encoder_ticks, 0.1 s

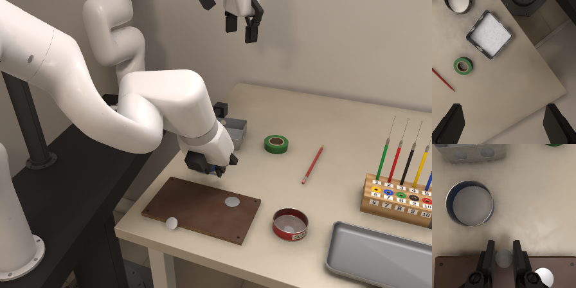R joints 93 -22 -73 140 6 34 -67, 463 -122 65, 6 46 -89, 99 -14 0, 21. L joints 19 -8 2 100 1 87 -117, 463 164 270, 0 -1 -100, -66 75 -1, 89. Camera 635 -772 566, -21 81 -55, 97 24 -1
3111,1796,1219,3638,2114,2434,1285,21,2269,1961,2075,3189,2059,3040,715,89

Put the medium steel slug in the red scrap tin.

3106,1797,1220,3635,2114,2431,1289,15,2269,1961,2075,3189,2059,3040,715,89
